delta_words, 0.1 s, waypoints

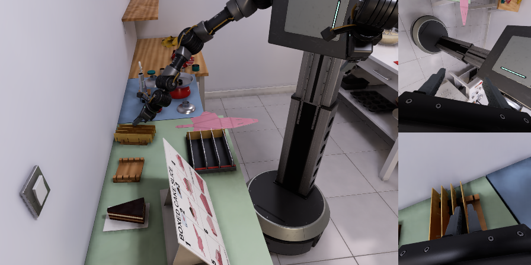R -349 778 1175, -73 68 7, 9 0 100, 14. L 403 284 754, 15 71 69, 15 -70 69, 80. Base. Camera 851, -2 59 81, 100 3 0

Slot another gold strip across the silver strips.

R down 22 tipaway 0 L right 0 B500500500
